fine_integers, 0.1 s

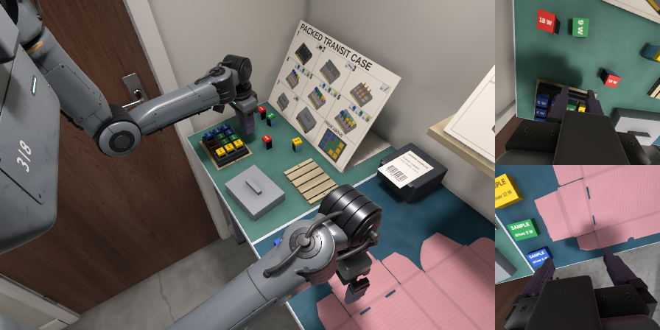R 414 -168 134, 0 0 -100, 0 -100 0, 94. L 435 379 69, 0 0 -100, 21 -98 0, 34. Base. Camera 239 -351 739, 15 64 -75, 92 -37 -13
41421,-16805,13402,31411,1,19,9400,43485,37915,6904,31202,3370,-68,3406,0,0,0

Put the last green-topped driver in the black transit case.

41405,-16808,13390,31416,1,0,9400,48647,39808,6905,31145,4053,64,3406,-5,-21,-2
